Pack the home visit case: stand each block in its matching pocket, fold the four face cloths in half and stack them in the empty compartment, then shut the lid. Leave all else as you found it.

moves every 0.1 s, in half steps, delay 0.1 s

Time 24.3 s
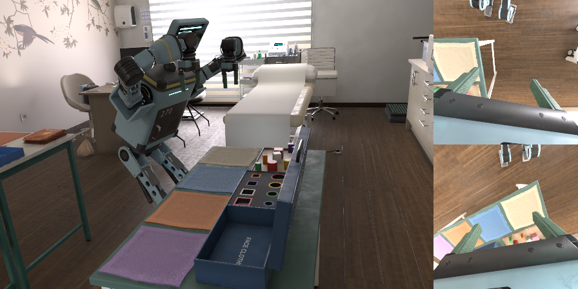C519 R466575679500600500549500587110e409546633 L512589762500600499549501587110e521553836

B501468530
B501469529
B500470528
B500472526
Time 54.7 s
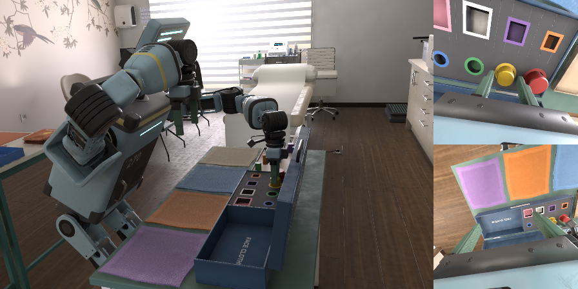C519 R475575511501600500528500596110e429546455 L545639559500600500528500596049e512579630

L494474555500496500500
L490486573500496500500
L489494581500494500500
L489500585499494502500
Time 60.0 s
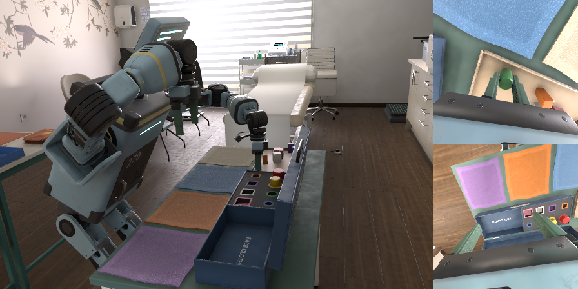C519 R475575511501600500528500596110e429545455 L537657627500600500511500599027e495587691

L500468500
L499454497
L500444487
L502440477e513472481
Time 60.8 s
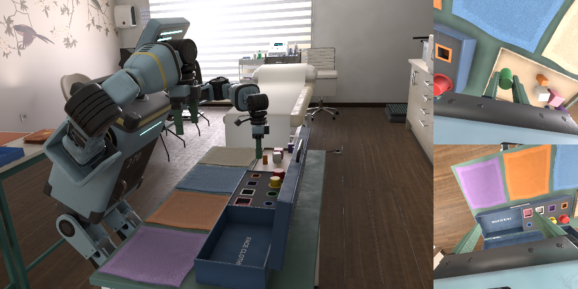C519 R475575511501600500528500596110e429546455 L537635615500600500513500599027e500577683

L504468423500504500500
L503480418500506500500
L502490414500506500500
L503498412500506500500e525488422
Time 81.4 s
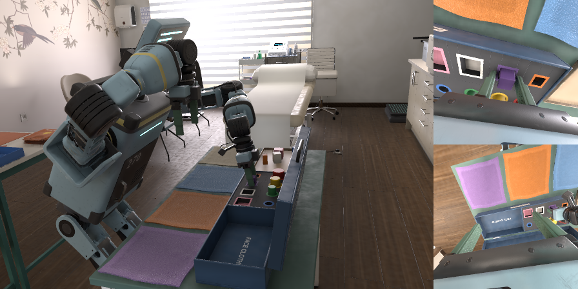C519 R475575511501600500528500596110e429546455 L526646564520598495529500596041e513577643

L499474502
L501462504
L509458516498496499500
L517462529500494500500
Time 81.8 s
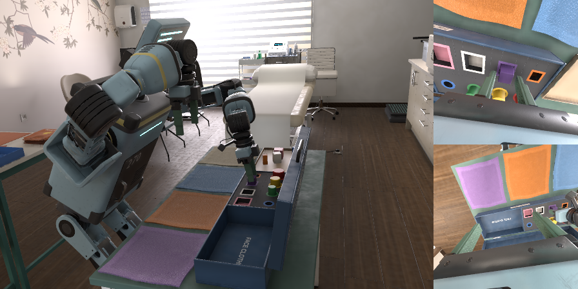C519 R475575511501600500528500596110e429546455 L526639564520598494528500596041e512573645

L526470547500492500500
L533482562500488500500
L538494573500486500500
L541500576500484500500e487502561
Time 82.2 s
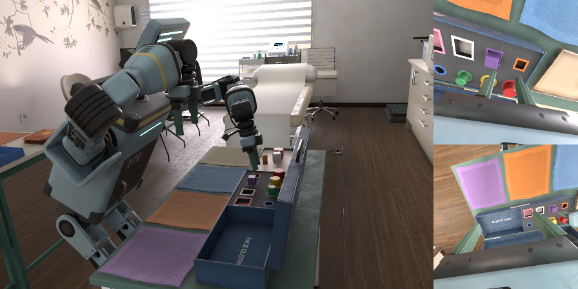C519 R475575511501600500528500596110e429546455 L533634576520598495521500598041e510572657

L543502576500484500500e485504562
L543504576499484502500e483506560
L543508578499484502500e482504553
L543506576500484500500e481504548
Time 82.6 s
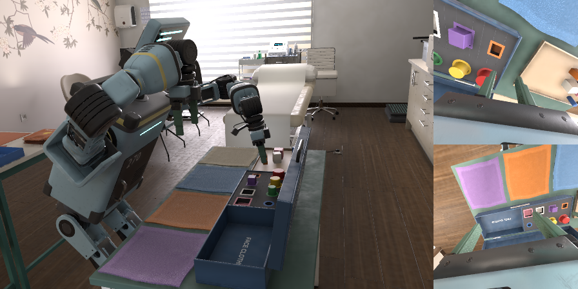C519 R475575511501600500528500596110e429546455 L542634593520598497509501600041e506573670

L541506578502484501500
L543500576500484500500
L543506578500484500500
L543506578500484500500
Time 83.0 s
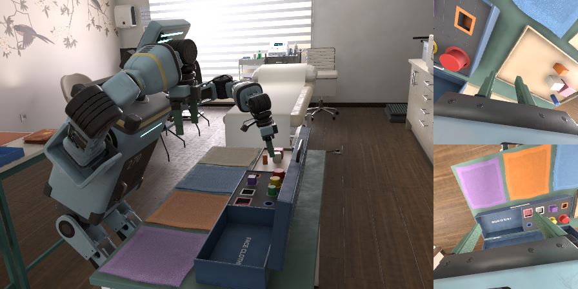C519 R475575511501600500528500596110e429546456 L551635611520598500496501600041e502576679

L543506576500484500500
L543506576500484500500
L543506578502484501500e486502523
L543506578502482501500e487500519
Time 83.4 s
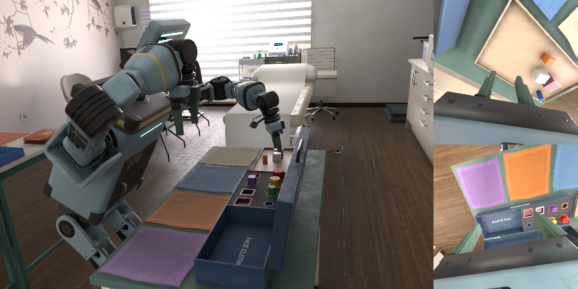C519 R475575511501600500528500596110e429546455 L561637628519598502484501599041e499578685

L543506576500482500500e491504514
L541508578499484502500e494508511
L541504576500484500500
L541504576500484500500
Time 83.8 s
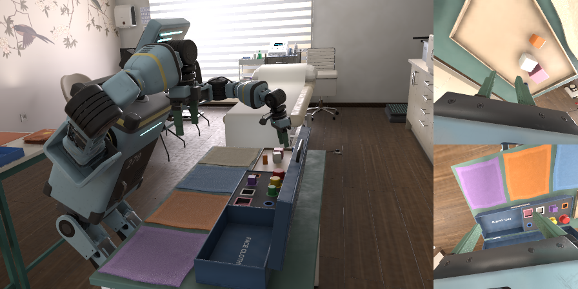C519 R475575511501600500528500596110e429546455 L569638644518598504473501596041e497579688

L540510573500486500500
L538516568502488501500
L535520559502490501500
L529526550501492498500
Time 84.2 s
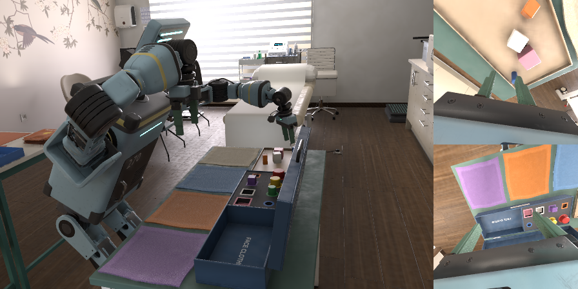C519 R475575511501600500528500596110e429546455 L579641662516598506462500592041e498582687

L523526542501494498500
L519524536500494500500
L516518522
L508512513
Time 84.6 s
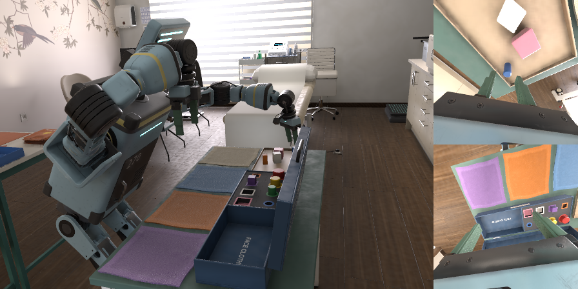C519 R475575511501600500528500596110e429546455 L583646670516598507458501591041e500584685

L502504505
hold
hold
L500500500
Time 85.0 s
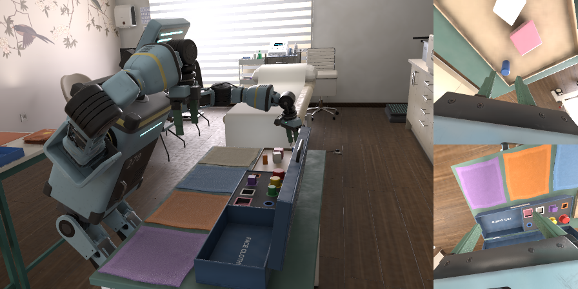C519 R475575511501600500528500596110e429546455 L584647672516598507457501590041e500585684

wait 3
L502506501
L503512499
L503522499502498501500
L503530499
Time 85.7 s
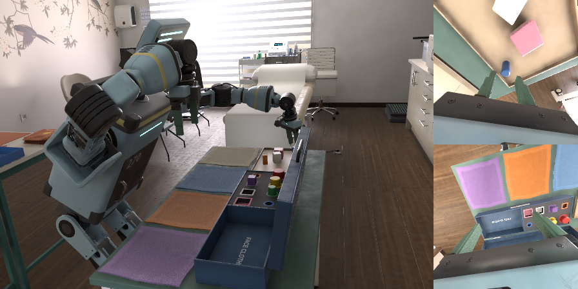C519 R475575511501600500528500596110e429546455 L584650672516598508457500590041e501586684

L503536499
L500534500
L500524500
L500516500
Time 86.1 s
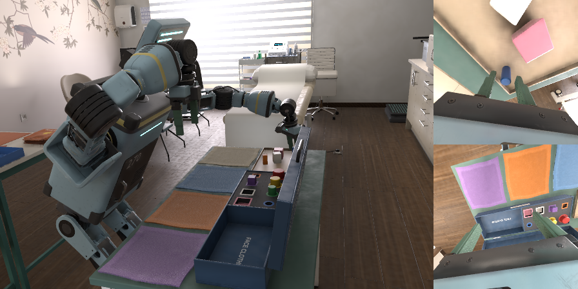C519 R475575511501600500528500596110e429546455 L585657672516598508456500590041e501589683

hold
hold
L500500500500500500495
hold
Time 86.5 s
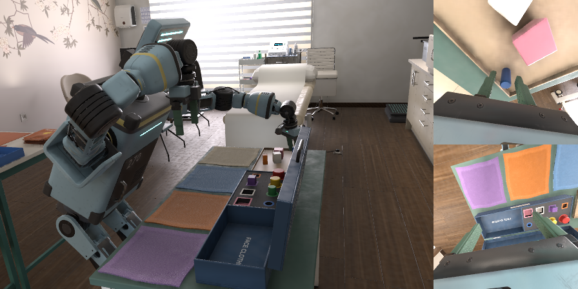C519 R475575511501600500528500596110e429546455 L585658671516598508456500590041e501590682

L500500500500500500495
L500500500500500500495
L500500500500500500495
L500500500500500500495
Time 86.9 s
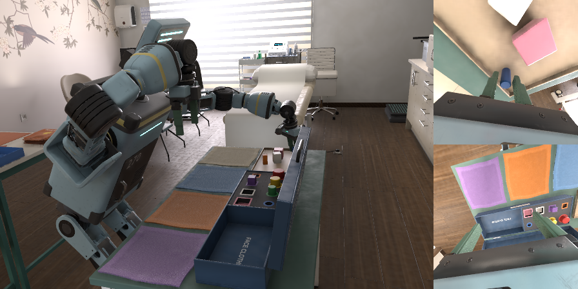C519 R475575511501600500528500596110e429546455 L585658671516598508456500590029e501590682

L500500500500500500495
L500500500500500500495
L500500500500500500495
L500500500500500500495
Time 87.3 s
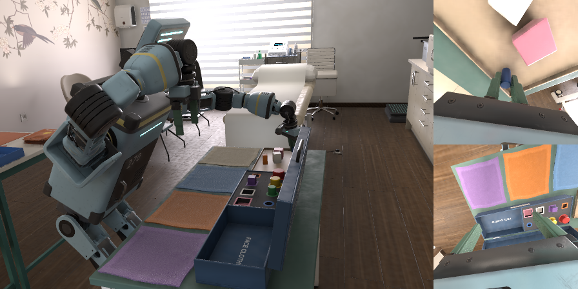C519 R475575511501600500528500596110e429546455 L585658671516598508456500590021e501590682

hold
L500500500500500500495
L500500500500500500504
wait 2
L500492500
L500484500
L500468500e499480502
L499454497
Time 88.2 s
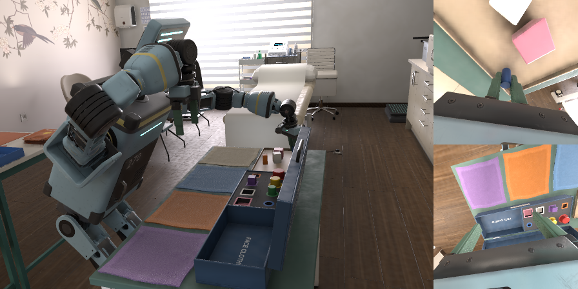C519 R475575511501600500528500596110e429546455 L585656671516598508456500590020e501589683

L496444488500502500500
L493440478500506500500
L487438464500508500500
L482438449499510502500
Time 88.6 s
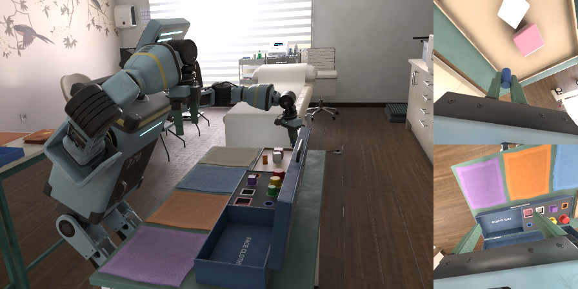C519 R475575511501600500528500596110e429546455 L584643668516598507459500591020e500582684

L479444438499510502500
L479452433500512500500
L476466428500512500500
L474480423499512502500e502482488
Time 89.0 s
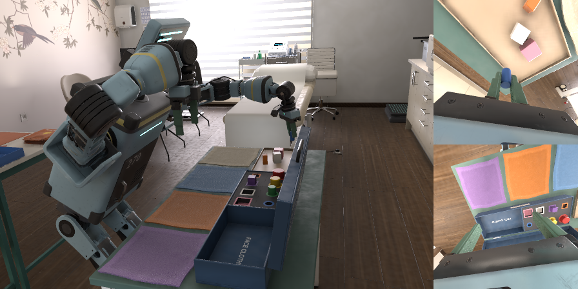C519 R475575511501600500528500596110e429546455 L579631654517598506467500594020e500577684

L471490418499512502500
L472496416500512500500
L471500414500512500500
L470502415500512500500
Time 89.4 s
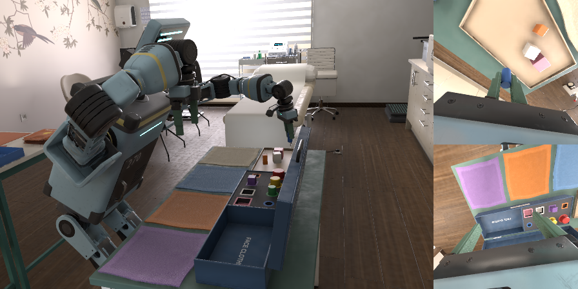C519 R475575511501600500528500596110e429546455 L573629636517598505476500597020e502575679

L470500415500512500500
L470500415499512502500e514490465
L471500414499512502500e516490459
L473500414498512499500e517494457
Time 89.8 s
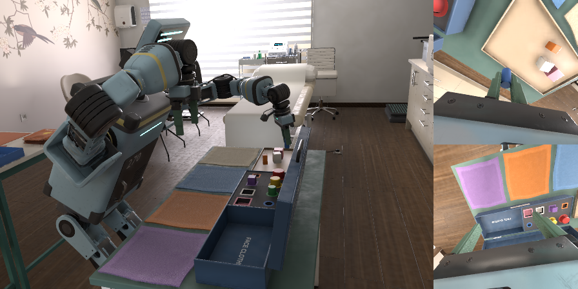C519 R475575511501600500528500596110e429546455 L566629617517598503485499599020e506573671

L472500416498512499500e514494458
L470500417500512500500e515492452
L471498414500512500500
L471502414500512500500
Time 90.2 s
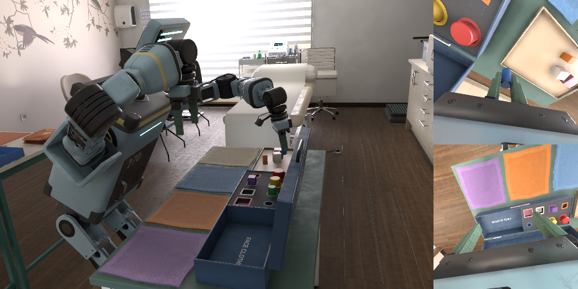C519 R475575511500600500528500596110e429546455 L560629598518598501494500600020e509572660

L472498416500512500500
L472500416500512500500
L472500416498512499500
L472500416498512499500
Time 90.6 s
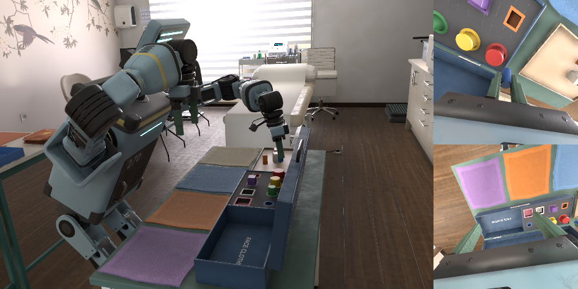C519 R475575511501600500528500596110e429546455 L554629578518598500503500600020e511572647

L472500416500512500500
L470500415500512500500e500496428
L471500414500512500500e493492428
L471500414500512500500e492500427
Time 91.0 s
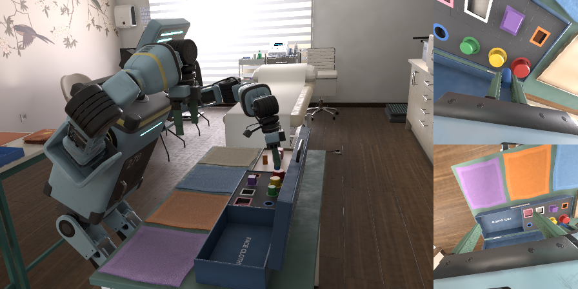C519 R475575511501600500528500596110e429546455 L548629562517598498511500599020e512572636

L472500416500512500500e489506428
L474496417498512499500
L470502415498512499500
L471502418498512499500
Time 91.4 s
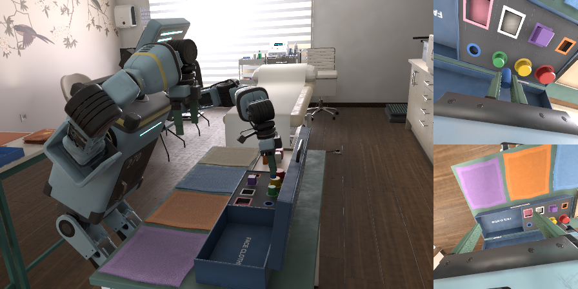C519 R475575511501600500528500596110e429546455 L541629541517599496521500598020e508572615

L476506428500510500500
L482514443500508500500
L488524462
L493530477499502497500
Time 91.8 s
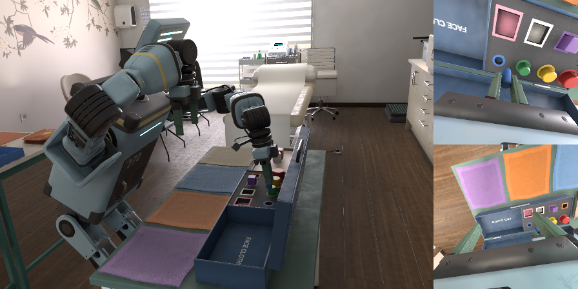C519 R475575511501600500528500596110e429546455 L536631526516599495528500596020e504576602

L496532486
L496530492
L499520496
L499512497
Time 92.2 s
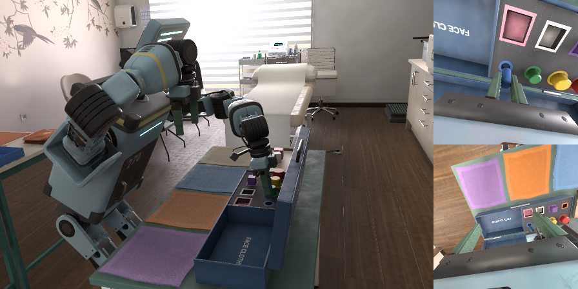C519 R475575511501600500528500596110e429546455 L535638523517598495529500596020e503579600

hold
L500502500
hold
hold
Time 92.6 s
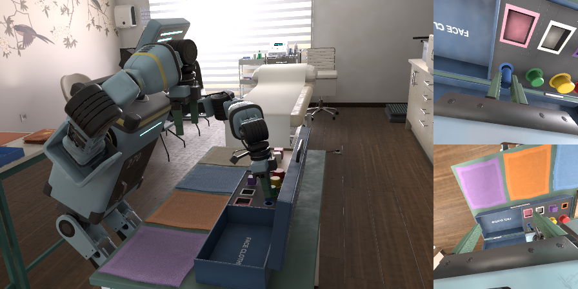C519 R475575511501600500528500596110e429546455 L535639523517598494529500596020e503579600

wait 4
L500502500
L501504498
L501508498
L500510500
L500510500
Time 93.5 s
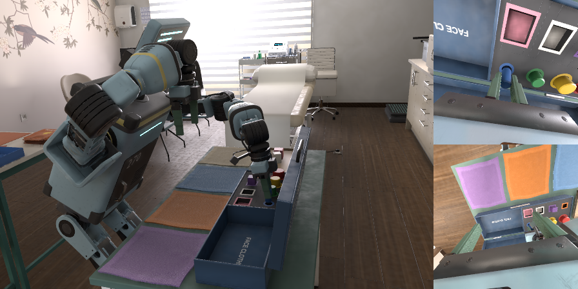C519 R475575511501600500528500596110e429546455 L535640523517598494529500596020e503580600

L500510500
L500510500
L500510500
L500510500
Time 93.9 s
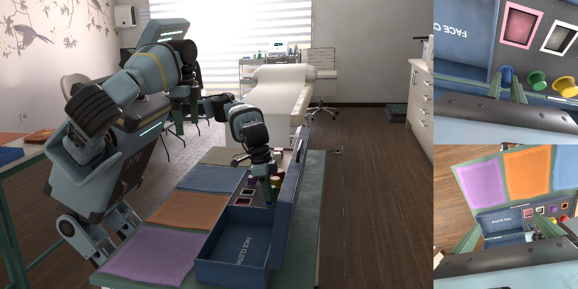C519 R475575511501600500528500596110e429546455 L535643523517598494529500596020e503582600

L500510500
L500510500
L500510500
L500510500
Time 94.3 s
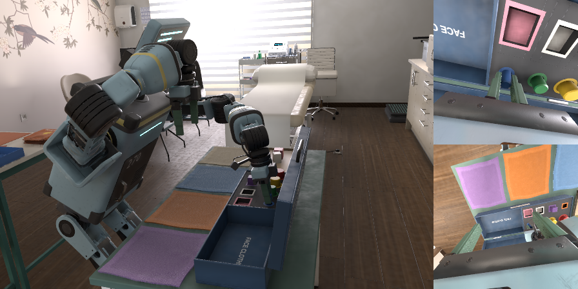C519 R475575511501600500528500596110e429546455 L535645523517598495529500596020e503583599

L500508500
L500506500
L500504500
hold
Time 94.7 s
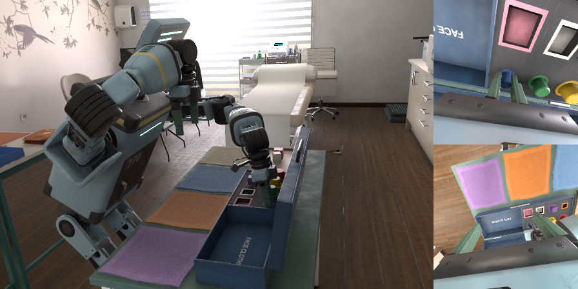C519 R475575511501600500528500596110e429546455 L535646523517598494529500596020e503583599

hold
L500504500501500503514
hold
L500504500500500500500
hold
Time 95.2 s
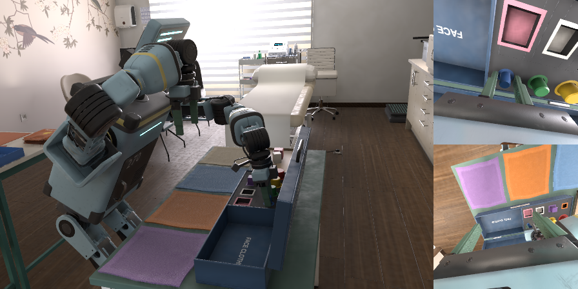C519 R475575512501600500528500596110e429546455 L535646523516599495529500596034e503584599

hold
hold
L499498497
L499490497
L500474500
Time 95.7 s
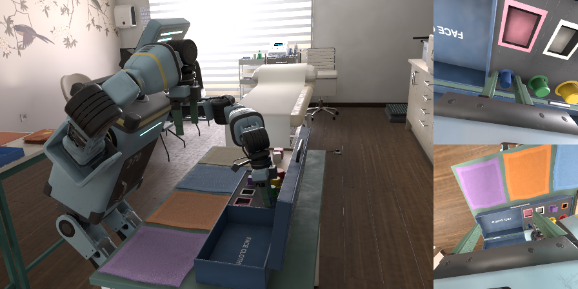C519 R475575511501600500528500596110e429546455 L535645523516598495529500596034e503583599

L501462504500498500500
L503456516500494500500
L507458530500490500500
L512464551499484502500
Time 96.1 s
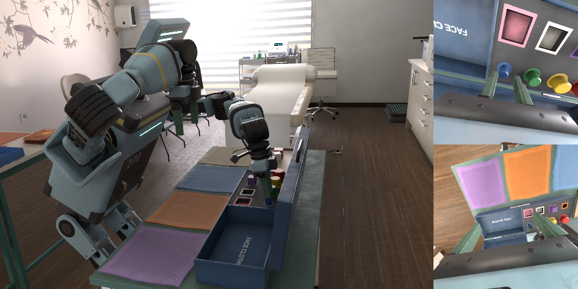C519 R475575511501600500528500596110e429546455 L535638525517598495526500597034e503579601

L514476569499478504503
L517486578497474503500
L517496584499474502500e522482577
L517502586499472502500
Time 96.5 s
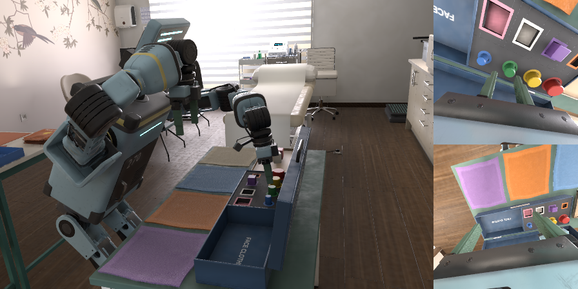C519 R475575511501600500528500596110e429546455 L539633543516599497506502600037e510574619

L517504584499472504504
L518504587498472506500
L517504586499474504503
L517504586499474504500
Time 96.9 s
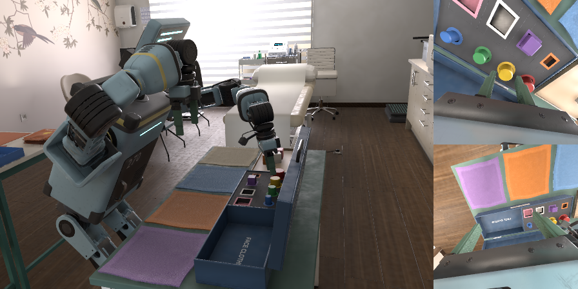C519 R475575511501600500528500596110e429546455 L543634562514599498485504599044e512573637

L517504584499472504500
L517504584499472504500
L517506584501474504504e492500565
L519504585501472504500e488496564
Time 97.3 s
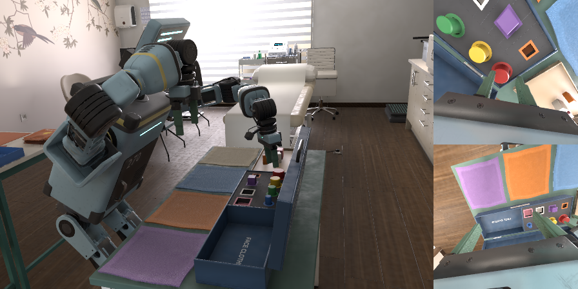C519 R475575511501600500528500596110e429546455 L547635581512599500465504593048e511574652

L519504585499472504503
L517506584499474504500
L517504584499474504500
L517504584499472502500
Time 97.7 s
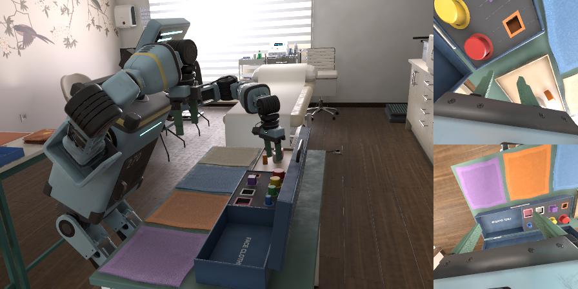C519 R475575511501600500528500596110e429546455 L550635598509600501448504585051e509574663

L517506584499472502505
L517506584499474504500
L519504585499474504500e478502545
L519504585499472504500e476500545
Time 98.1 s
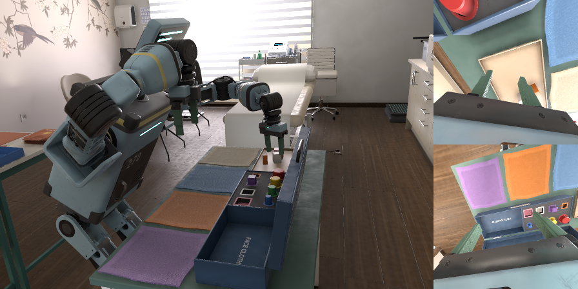C519 R475575511501600500528500596110e429546455 L555637619506600501429503571056e503576678

L517504584499472504504
L517504584499474502500
L519504585499474502500
L518504582499472504500
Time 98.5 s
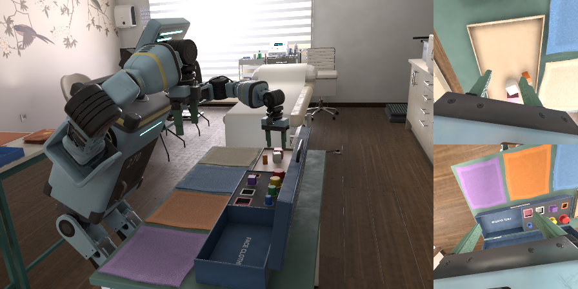C519 R475575511501600500528500596110e429546455 L558637636504600501418503557060e499577685

L518506582499472504504
L515512577499476502500
L515516571499480502500
L514524562499482502500e494506511
